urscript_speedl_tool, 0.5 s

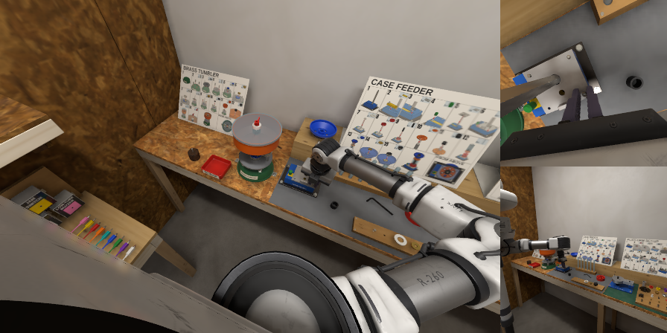R 259 611 425, 12 98 16, 80 0 -60, 13. Base. Camera 670, 0 77 64, 100 0 0

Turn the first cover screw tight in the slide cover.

speedl(in_tool([0.000, -0.002, -0.001, 0.25, 0.01, -1.27]), a=5)
rq_move(234)
set_base([0.000, 0.000, 0.000])
